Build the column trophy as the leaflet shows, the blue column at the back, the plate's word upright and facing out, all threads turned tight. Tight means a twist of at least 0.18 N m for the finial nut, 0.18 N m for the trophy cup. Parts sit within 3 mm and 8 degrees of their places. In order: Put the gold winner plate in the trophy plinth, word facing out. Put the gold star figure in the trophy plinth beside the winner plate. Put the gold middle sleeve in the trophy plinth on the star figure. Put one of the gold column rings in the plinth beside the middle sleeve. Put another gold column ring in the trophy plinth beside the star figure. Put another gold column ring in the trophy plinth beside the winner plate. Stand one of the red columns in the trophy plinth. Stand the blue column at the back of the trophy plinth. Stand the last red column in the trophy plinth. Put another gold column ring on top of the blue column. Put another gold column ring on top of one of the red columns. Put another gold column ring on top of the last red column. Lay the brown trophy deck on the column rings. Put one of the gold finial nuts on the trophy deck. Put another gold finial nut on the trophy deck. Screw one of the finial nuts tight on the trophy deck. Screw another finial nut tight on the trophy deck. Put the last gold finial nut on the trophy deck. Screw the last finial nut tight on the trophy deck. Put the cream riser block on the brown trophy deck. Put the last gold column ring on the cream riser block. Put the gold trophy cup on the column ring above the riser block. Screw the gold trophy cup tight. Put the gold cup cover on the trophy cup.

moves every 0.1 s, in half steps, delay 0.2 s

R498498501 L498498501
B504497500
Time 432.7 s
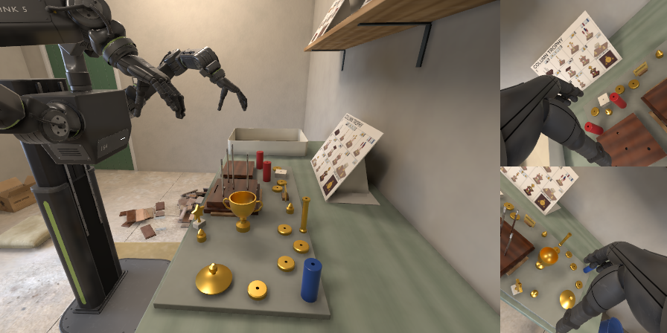C522 R446520381500600500600500496081t513490603i518589604m503590605r489590602l476588586e357488345 L478531484500600500400500504080t513510603i518411604m503410605r489410602l476412586e410487547

B513490498
R500500500 L500500500 B526481496
B537473495
B544468495
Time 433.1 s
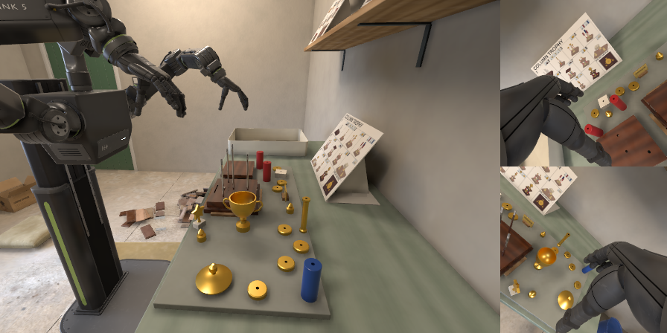C522 R448519379500600500600500496081t513490603i518589604m503590605r489590602l476588586e359488344 L481530482500600500400500504080t513510603i518411604m503410605r489410602l476412586e412487545

B546466494
B543469494
B534475496
B522484497
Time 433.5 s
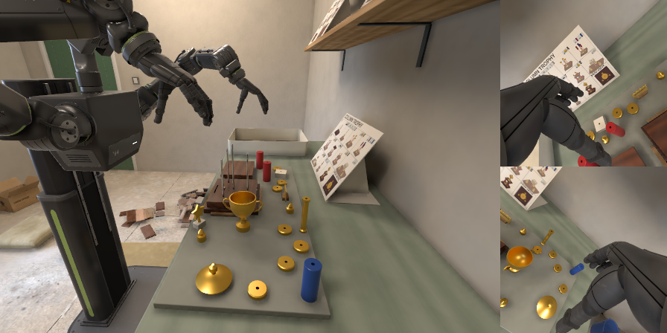C522 R466520362499600500600501494081t513490603i518589604m503590605r489590602l476588586e374488330 L500531464499600500400499506080t513510603i518411604m503410605r489410602l476412586e430487531

B510493499
R490494509
hold
hold
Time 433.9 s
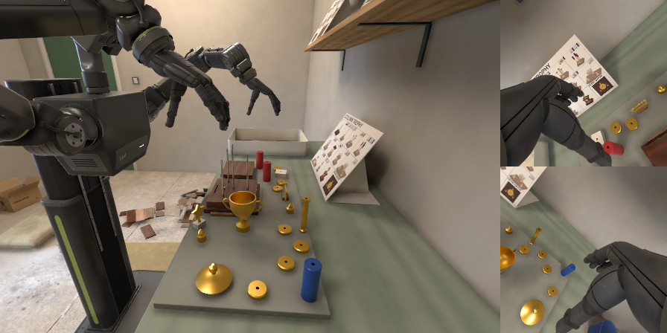C522 R472520355500600500600500494081t513490603i518589604m503590605r489590602l476588586e382488322 L507531457500600500400500507080t513510603i518411604m503410605r489410602l476412586e440486523

hold
hold
hold
hold
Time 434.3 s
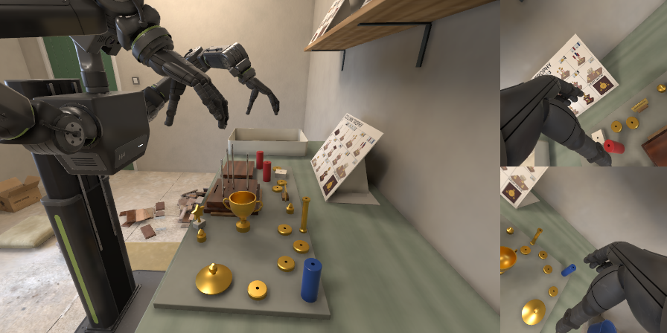C522 R472520356500600500600500494081t513490603i518589604m503590605r489590602l476588586e383488322 L507531458500600500400500507080t513510603i518411604m503410605r489410602l476412586e440487522

hold
hold
hold
hold
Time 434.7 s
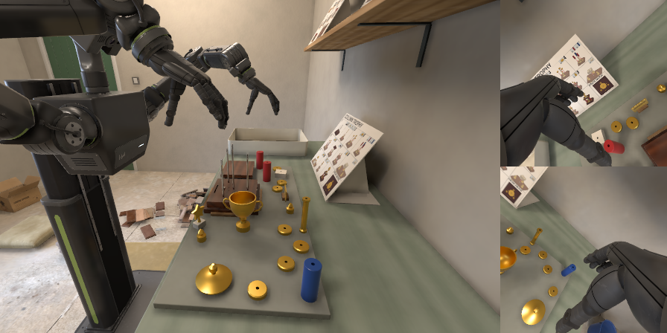C522 R472519356500600500600500494081t513490603i518589604m503590605r489590602l476588586e382488322 L507531458500600500400500507080t513510603i518411604m503410605r489410602l476412586e440487522

hold
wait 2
R497498497502502499500
R496498487504504499500
R493498469507508496500e484516488
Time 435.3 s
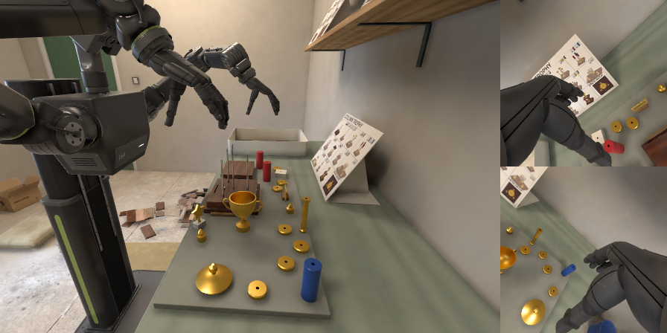C522 R472519356500600500600500494081t513490603i518589604m503590605r489590602l476588586e382488322 L507531458500600500400500507080t513510603i518411604m503410605r489410602l476412586e440487522

R490500451513514494500e474528482
R488504435519518493500e466540476
R486510421526522491500e462558469
R487520414531524491500e461570465
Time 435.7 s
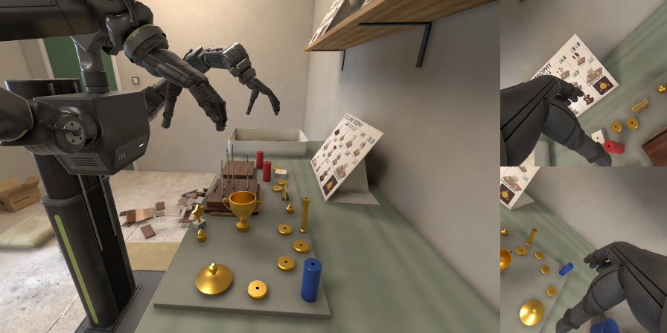C522 R471520351502600505599499489081t513490603i518589604m503590605r489590602l476588586e380490321 L507531458500600500400500507080t513510603i518411604m503410605r489410602l476412586e440486522

R490532413537524490500e467584463
R496548420542522493500e477598463
R507562436546516493500e492612463
R522576459548510495500e514618467
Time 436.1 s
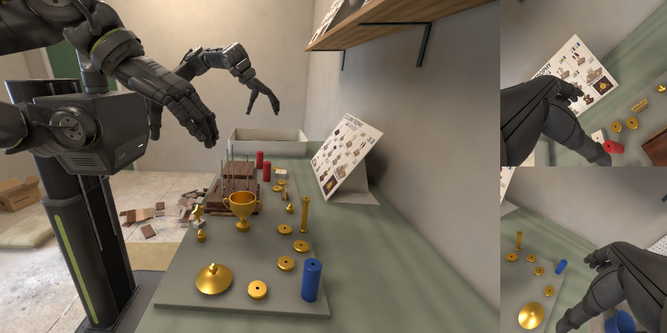C522 R470523338508597521597497476081t513490603i518589604m503590605r489590602l476588586e374501315 L507531457500600500400500507080t513510603i518411604m503410605r489410602l476412586e440487522

R539584489546502495500e536622471
R559586525545494498500e563618480
R576582564539486499500e590610489 Le501500498
R590572601532478502500e616594499
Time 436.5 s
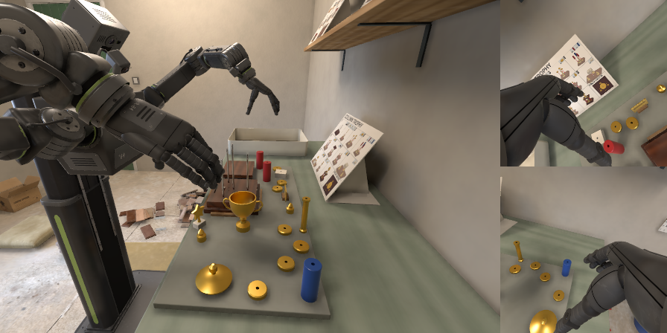C522 R474534332513588545596501471081t513490603i518589604m503590605r489590602l476588586e374518310 L507531457500600500400500507080t513510603i518411604m503410605r489410602l476412586e440487522

R598556635523470502500e634566513 Le501496498
R598536660511466503500e646532524
R592520674499462502500e651498537 Le499502498
R581504679486462502500e648466548 Le499502498
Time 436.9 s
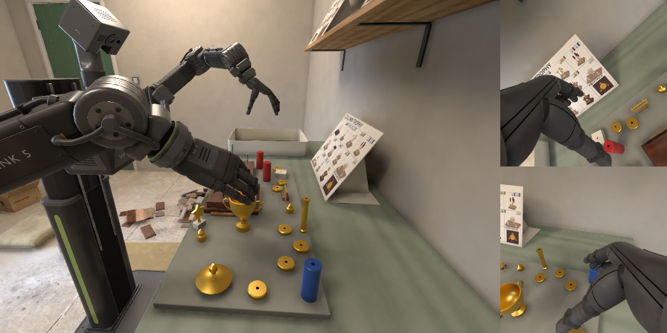C522 R487545347506579561598506483081t513490603i518589604m503590605r489590602l476588586e389534309 L507531457500600500400500506080t513510603i518411604m503410605r489410602l476412586e440486522

R568492672473464499500e638438557 Le501502498
R556484657464468498500e624414565
R545478633457472493500e602396569
R538474606450478491500e582386573
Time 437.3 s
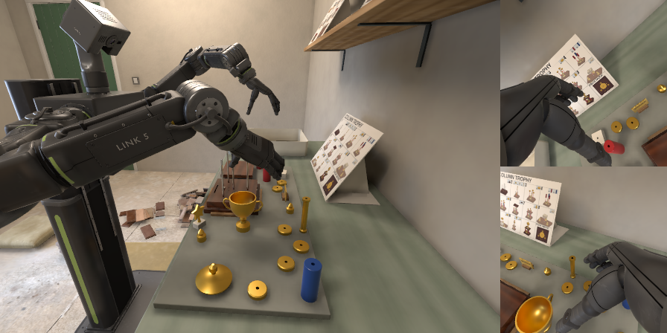C522 R500547374492583556600508503081t513490603i518589604m503590605r489590602l476588586e412532315 L507531458500600500400500506080t513510603i518411604m503410605r489410602l476412586e440486522

R532470576447486490500e562384572
R528468550447492488500e543384571
R525464528451496487500e525392566
R522462513455500486500e513402561
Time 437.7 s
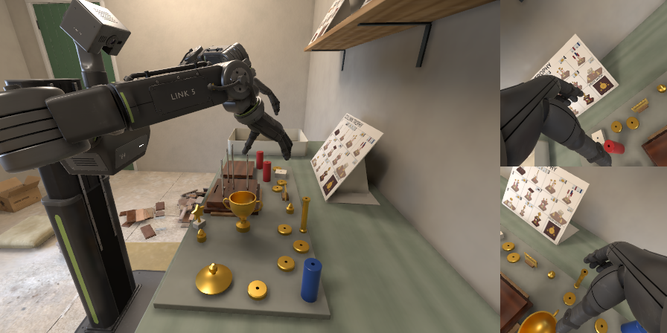C522 R506544389490594532599506513081t513490603i518589604m503590605r489590602l476588586e426516326 L507531458500600500400500507080t513510603i518411604m503410605r489410602l476412586e440486522

R516462500461502486500e504416553
R513466494468504488500e500432544
R508472492475504490500e497450534
R504480493e498468523
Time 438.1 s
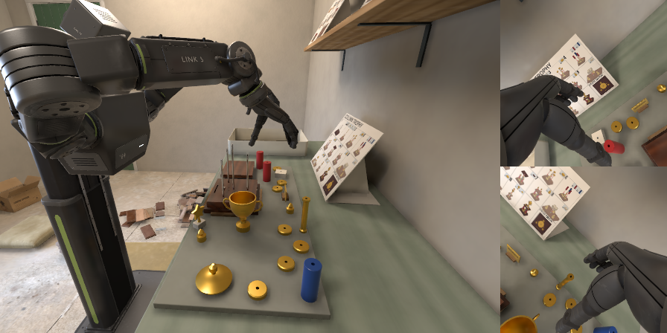C522 R510539391496600509599502513081t513490603i518589604m503590605r489590602l476588586e429500335 L507531458500600500400500507080t513510603i518411604m503410605r489410602l476412586e440486522

hold
R499494498
hold
hold
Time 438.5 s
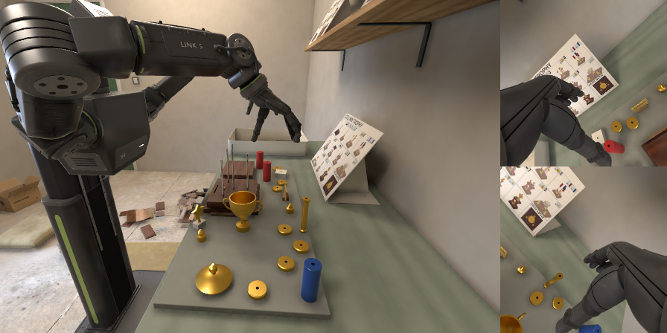C522 R511536389500600501599500511081t513490603i518589604m503590605r489590602l476588586e428494339 L507531458500600500400500507080t513510603i518411604m503410605r489410602l476412586e440486522

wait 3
R496498501
hold
hold
R496498501
hold
Li501500500r500509501l500502501
Lm501500500r500536496l502520506
Li502500500m502500500r502553473l505545497
Lr502543457l506551473
